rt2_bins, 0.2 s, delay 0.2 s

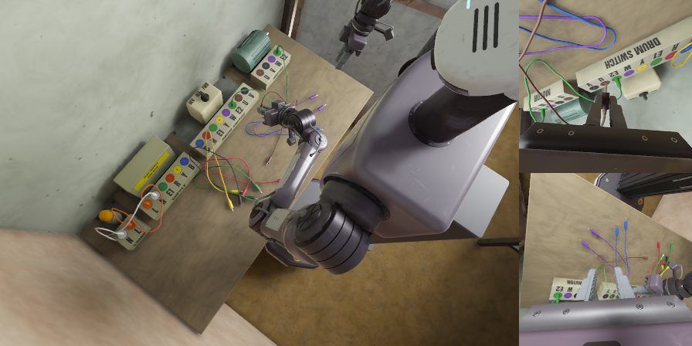R 287 -350 1078, 3 36 -93, -45 84 31, 30. L 418 -101 963, 75 -9 -66, 40 86 33, 12. Base. Camera 173 328 1939, 11 -23 -97, -80 -59 5

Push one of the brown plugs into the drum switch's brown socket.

0 128 128 128 128 128 128 186 161 120 119 100 117 134 255 128 128 128
